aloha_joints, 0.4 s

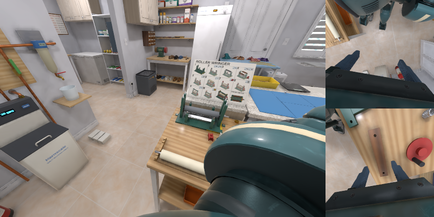R joints 16 146 -126 119 11 24 -151, -120 -527 99, -1 0 -100, 38 -93 -1, 64. L joints 153 38 -101 113 -34 98 -106, 260 124 418, 0 0 -100, 0 100 0, 110. Torso joints 385. Base. Head -39 34. Camera 98 -55 511, 64 -51 -57, -62 -78 0
[2.675, 0.664, -1.766, 1.971, -0.587, 1.713, -1.849, 1.00, 0.285, 2.540, -2.192, 2.077, 0.187, 0.414, -2.635, 0.58, 0.385, 0.000, 0.000, 0.000, -0.674, 0.601]

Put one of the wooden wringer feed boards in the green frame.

[2.675, 0.664, -1.766, 1.971, -0.587, 1.713, -1.849, 1.00, 0.439, 2.415, -2.261, 2.037, 0.188, 0.279, -2.629, 0.58, 0.385, 0.000, 0.000, 0.000, -0.674, 0.601]
